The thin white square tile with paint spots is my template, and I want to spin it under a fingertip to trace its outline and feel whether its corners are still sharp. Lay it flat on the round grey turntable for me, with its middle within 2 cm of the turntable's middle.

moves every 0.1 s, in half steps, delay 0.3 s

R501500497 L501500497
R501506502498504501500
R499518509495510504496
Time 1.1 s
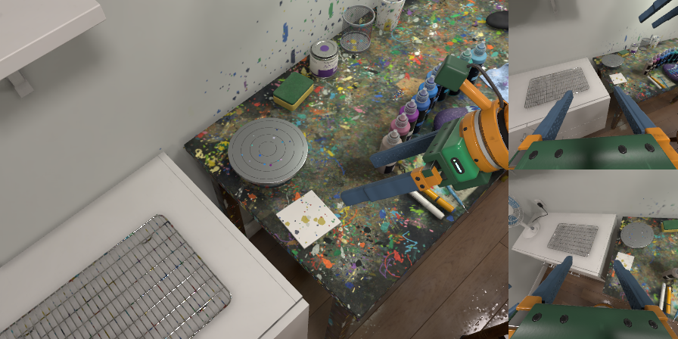C557 R521624322430570517552533579080e600614324 L502638258466547581592496540080e518649177

R495534516491518505500
R491548524487526506497
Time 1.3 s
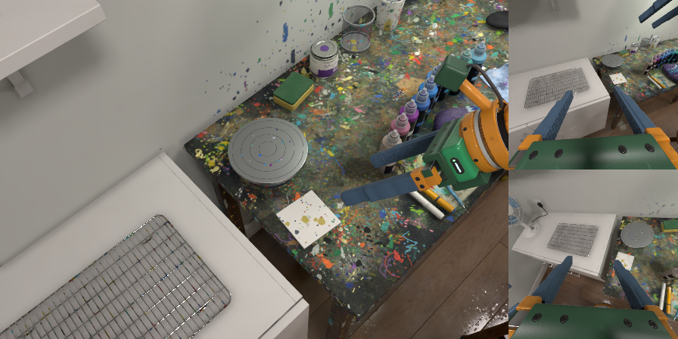C557 R521624322431570517552533578080e600614324 L502638258466548581592496540080e518649177

R491554529486532507500
R491556530484534508497
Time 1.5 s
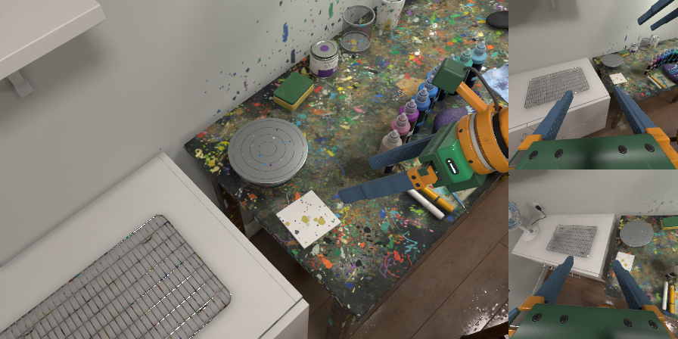C557 R520627323430569518555536575076e600615325 L502638258466548581592496540080e518649177

R491556530484534508500
R492554532486534507500
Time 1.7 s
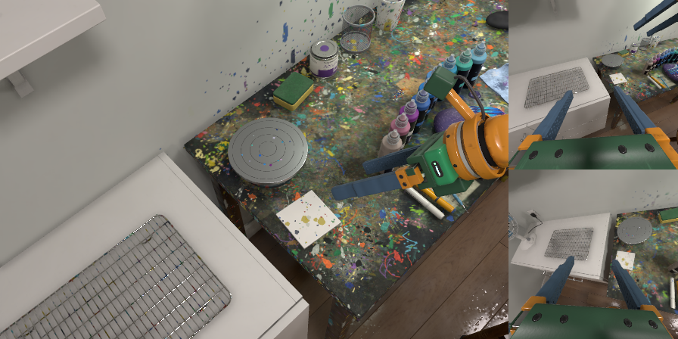C557 R519632326430568522561541567073e601618325 L502638258466548581592496540080e517649177

R491552535486532507500
R490552537486532507495
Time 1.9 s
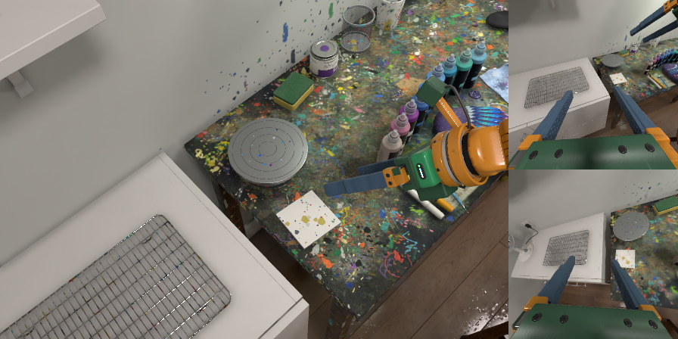C557 R517638330431568526568547556070e603620325 L502638258466548581592496540080e517649177

R489552536486534507500
R490554533484534508497
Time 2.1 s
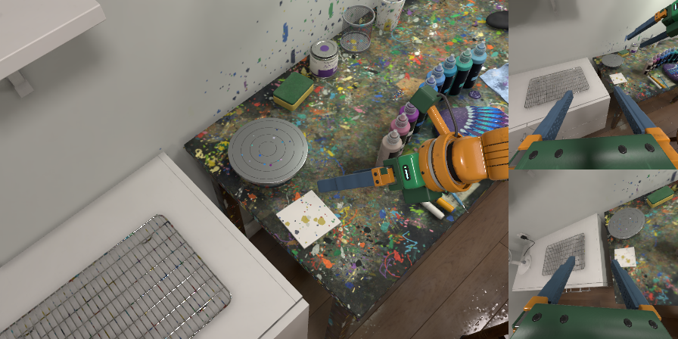C557 R516644333433568530572552545070e604620324 L502638258466548581592496540080e518649177

R492556532484534508500
R495558529486534507497
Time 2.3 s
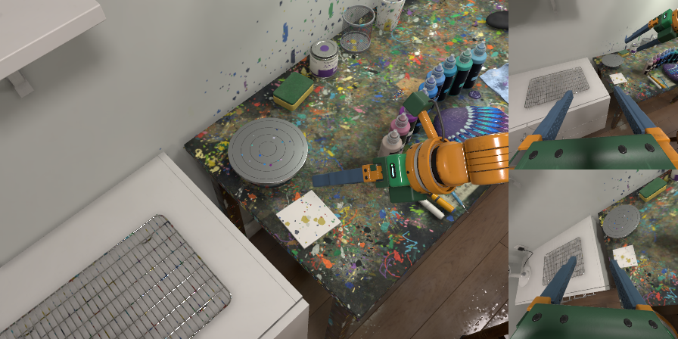C557 R514650338434568533575556534065e604620325 L502638258466548581592496540080e518649177

R496558525486534507500
R498558524486532509497
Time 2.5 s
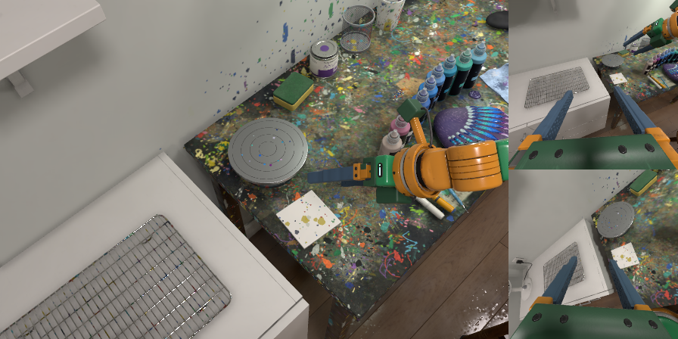C557 R513656341436568537577561521062e602620326 L502638258466548581592496540080e518649177

R496560527486532509500
R495560529486534507497
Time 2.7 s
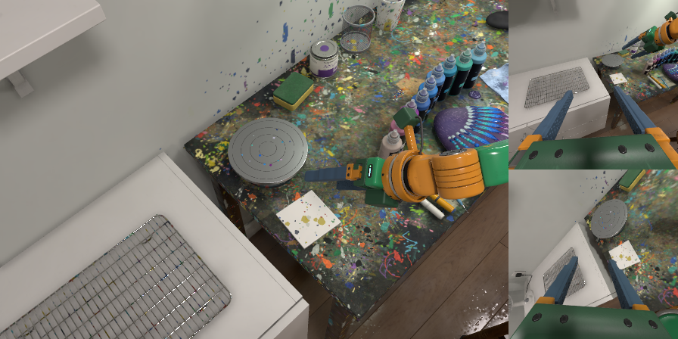C557 R512662344439569540577563508059e600621327 L502638258466548581591496540080e518649177

R493560530486534507500
R493562530486534507500
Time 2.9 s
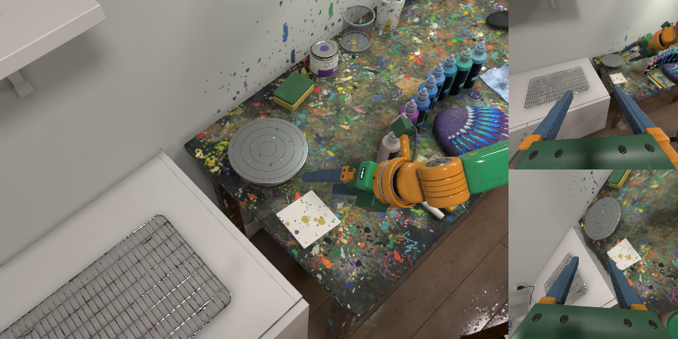C557 R511668347442569543575566496056e597622328 L502638258466548581591496540080e518649177

R493562530484534508500
R493564530484534508495
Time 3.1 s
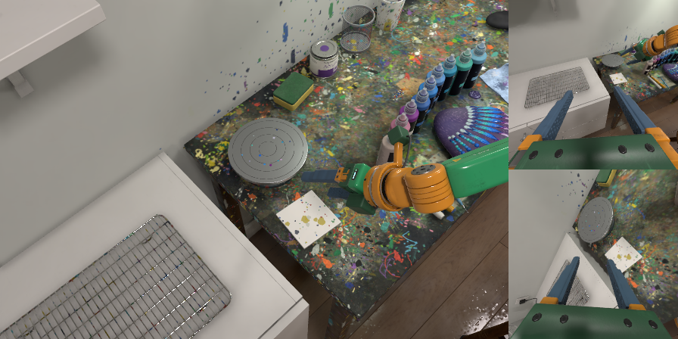C557 R510675350445570546572568483053e594624330 L502638258466548581591496540080e518649177

R493566530486532507500
R495568529486532507500
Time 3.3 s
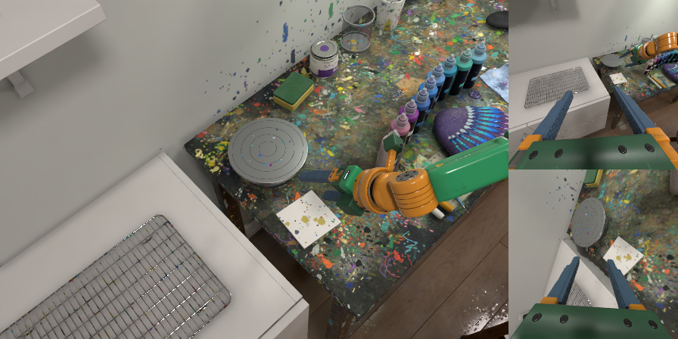C557 R509682353449571548567568470053e590626332 L502638258466548581591496540080e518649177

R496560525487528506500
R496546518489522506500
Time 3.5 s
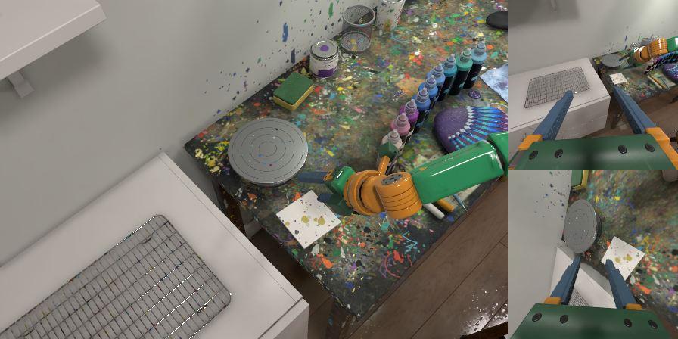C557 R508689357452573549561568458048e586628333 L502638258466548581591496540080e518648177

R500528513495516504500
R504510505499508503497
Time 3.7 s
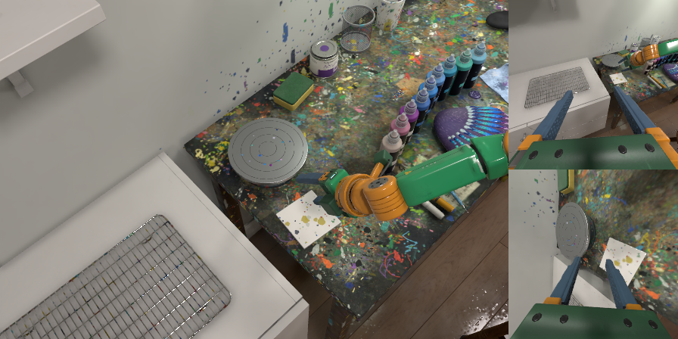C557 R507696360456575550554566448048e581631334 L502638258466548581591496540080e518648177

R504500499500502500497
hold
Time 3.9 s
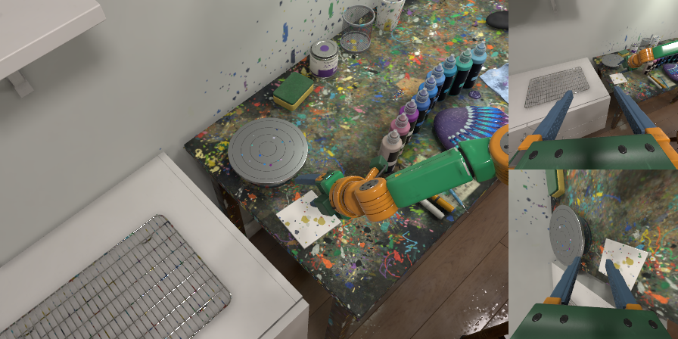C557 R506701362458576550549565442048e578633334 L502638258466548581591496540080e518648177

hold
hold
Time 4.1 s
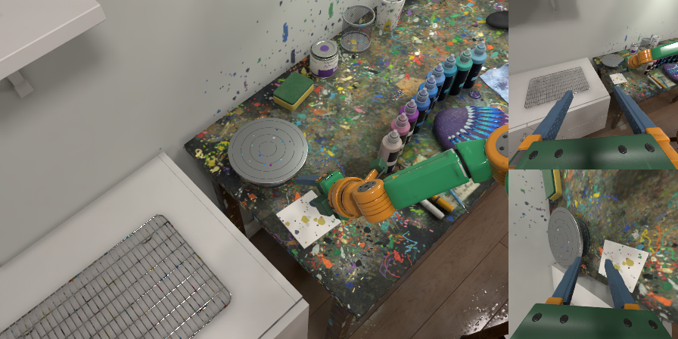C557 R506701362459575551547566441045e577634335 L502638258466548581592496540080e518649177

hold
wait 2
R503496497
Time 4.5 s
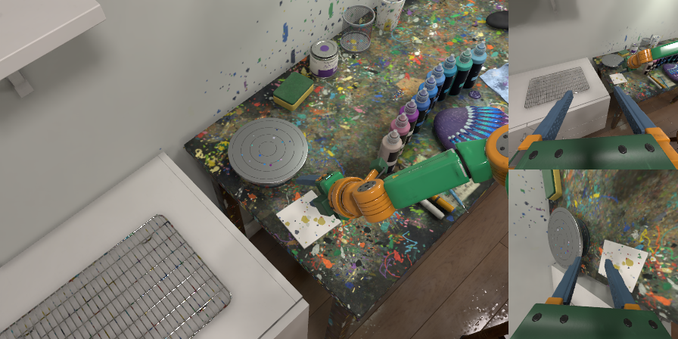C557 R506701362459576551548565441045e577634335 L502638258466548581592496540080e518649177

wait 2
R501504497
R497522492
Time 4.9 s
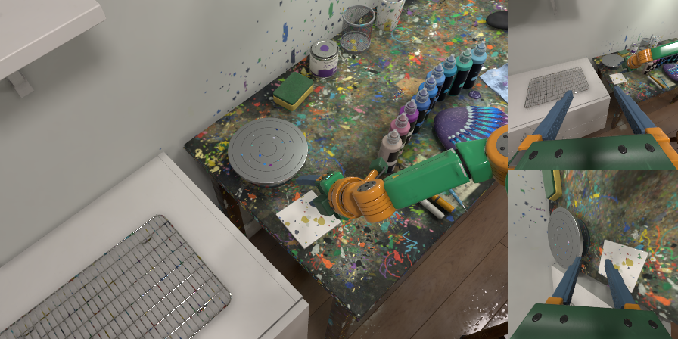C557 R506701362459576551548565441045e577634335 L502638258466548581592496540080e518649177

R494540489
R494544489
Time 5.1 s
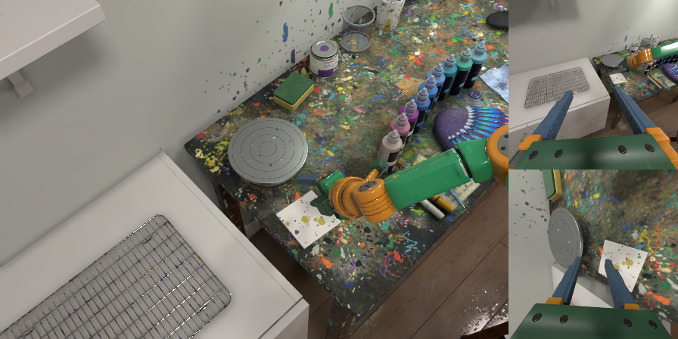C557 R506701362459576551548565441045e578634335 L502638258466548581592496540080e518649177

R495538491
R498526494
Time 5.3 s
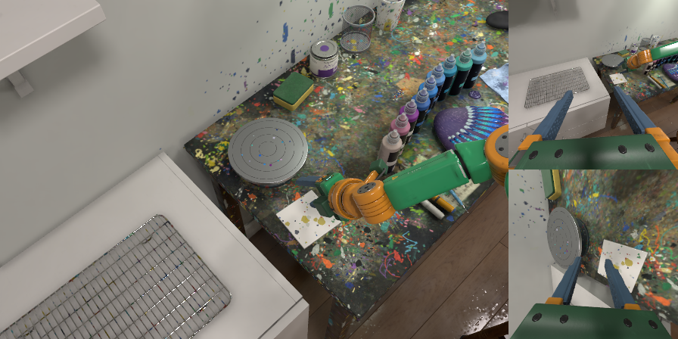C557 R506703361459576551548565441045e576635335 L502638258466548581592496540080e518649177

R500516494501498502500
R492506488501496502500
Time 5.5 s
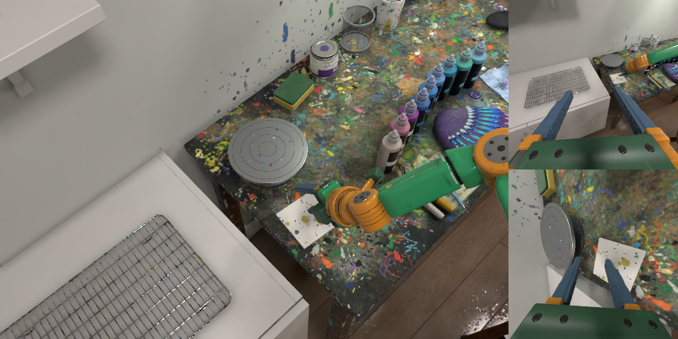C557 R505708360459576551548565441045e574637334 L502638258466548581591496540080e518649177

R482506479500494500503 L502500499
R469506472499492498500
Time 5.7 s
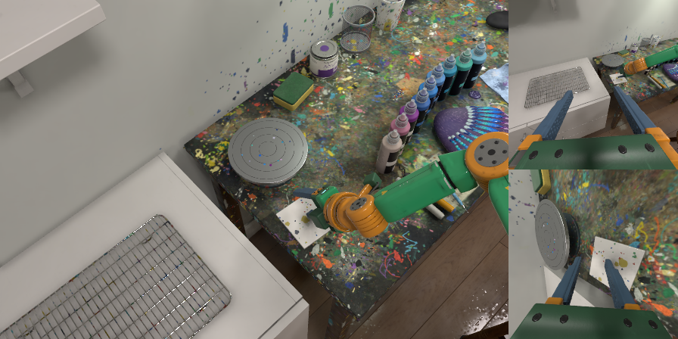C557 R505711360459576551547565441045e572638334 L502638258466548581591496540080e518648177

R464506468497492499500
R463508466
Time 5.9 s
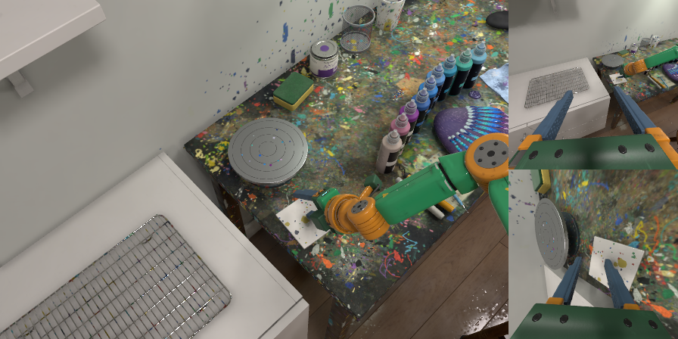C557 R505712360458575552547566442044e572639334 L502638258466548581592496540080e517648177

R466508467
R471508472500500500500
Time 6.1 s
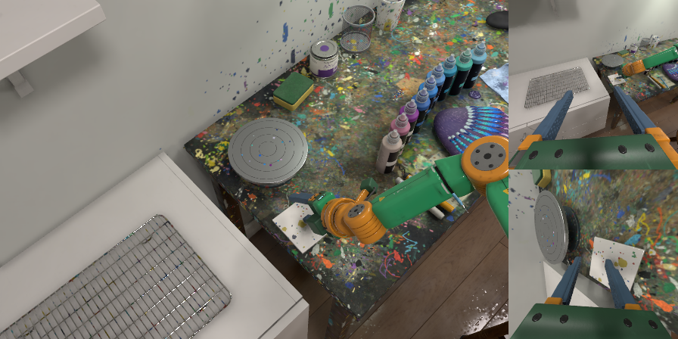C557 R502711357457575550549566443046e570640334 L503638258466548581592496540080e517648177

R478508478500502500500
R485508486
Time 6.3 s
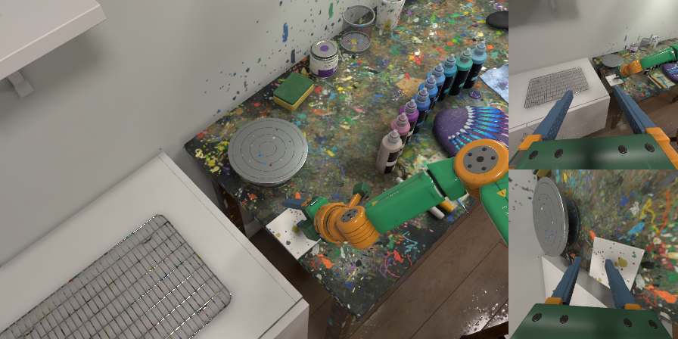C557 R498711353456575549550566444046e568641334 L503638258466548581592496540080e517648177

hold
hold
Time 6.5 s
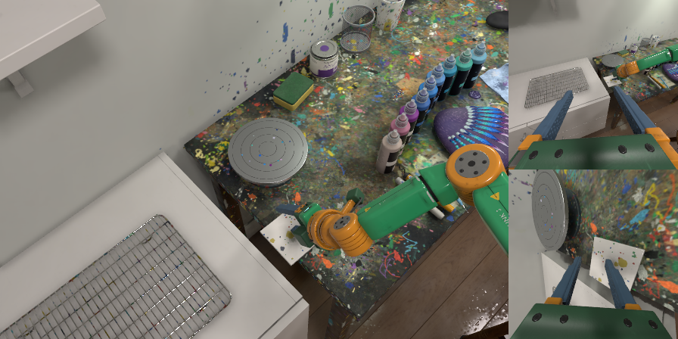C557 R495711351457575550550566444046e565643333 L503638258466548581591496540080e517648177

hold
R497498497
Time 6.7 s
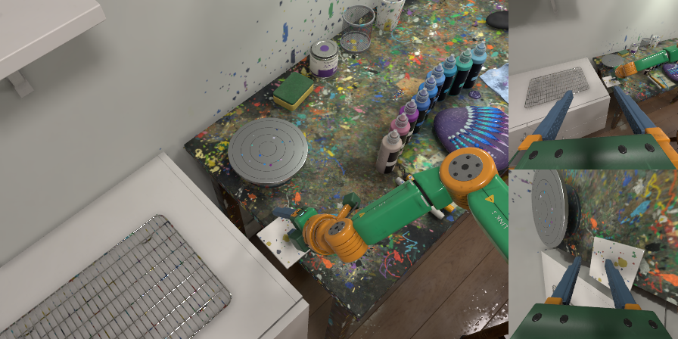C557 R494711349457575550550566444046e563644332 L503638258466548581591496540080e517648177

R498490494
R502482482501500504500
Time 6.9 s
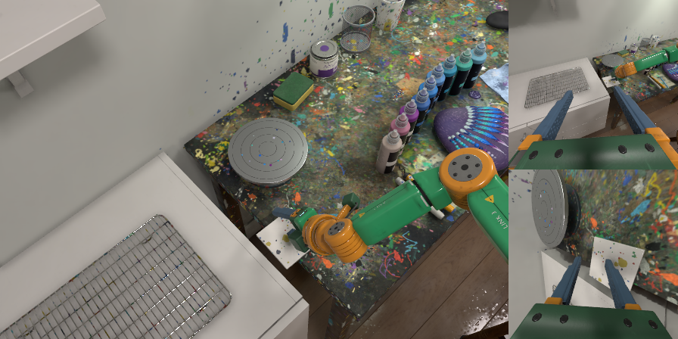C557 R494711349457575550550566444046e563644332 L503638258466547581592496540080e517649177

R511478464504502507500 L505498496
R519482449509502508500
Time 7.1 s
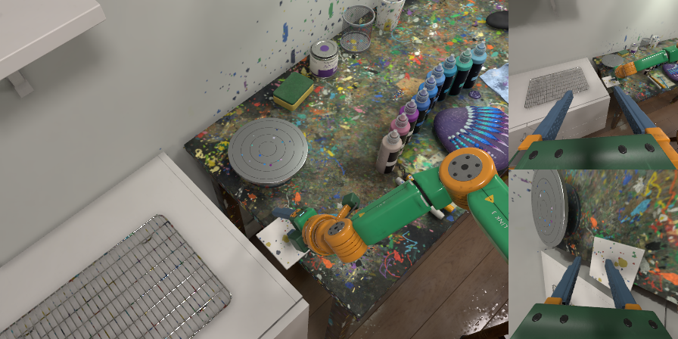C557 R494711349457576550550566444047e563644332 L503638258466548581591496540080e518649177

R520492442509502508500
R521500438509502508500e480516492
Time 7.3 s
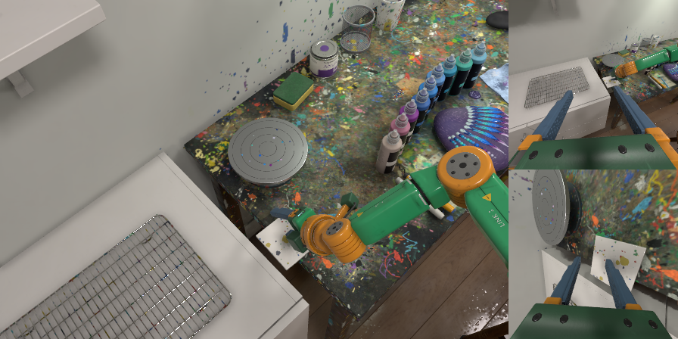C557 R493710348457575550550566444047e564643333 L502638259466548581591496540080e517648177

R522500440511502509500e473520488
R519498438511502509500
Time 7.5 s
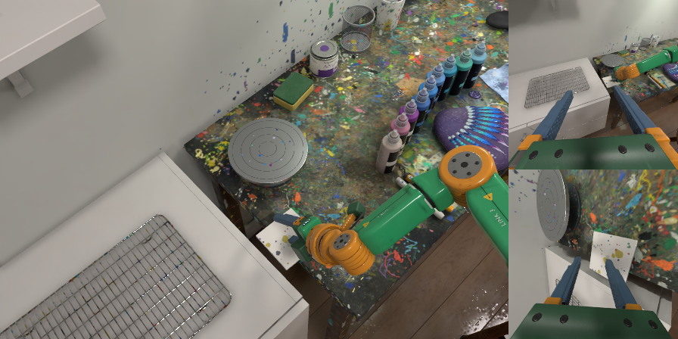C557 R495708343455572552547569445047e564644333 L502638258466548581592496540080e517648177

R520500440509502508500
R517500450506502506500
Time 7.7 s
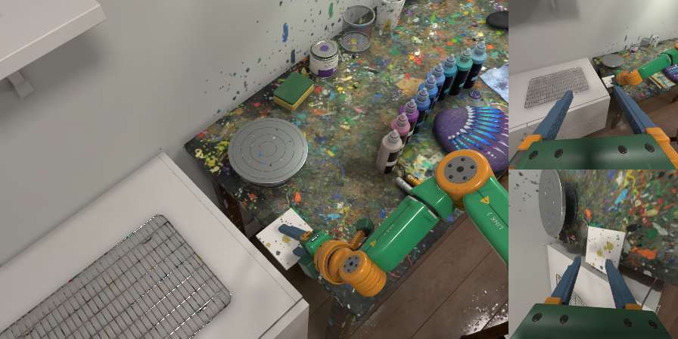C557 R497708337453569555545572447047e562645332 L502638258466548581592496540080e517648177

R513500464506502504500
R508500480 L502500499
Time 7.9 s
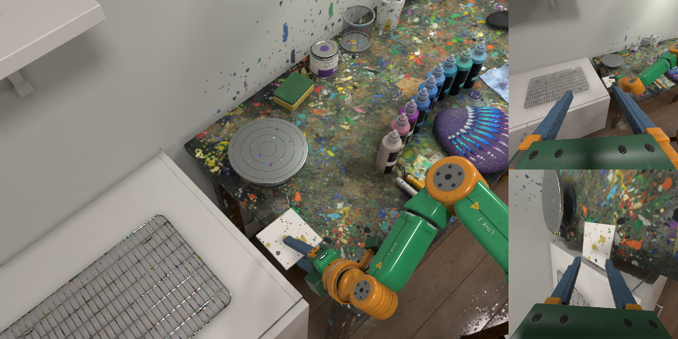C557 R499708330451565558542576450047e559648331 L502638258466548581592496540080e517648177

R504500492
hold
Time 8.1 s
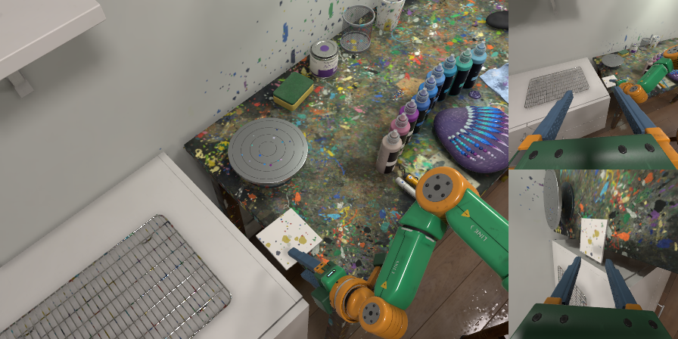C557 R501708325450562560539578452047e557651329 L502638258466548581592496540080e517648177

hold
R491514510
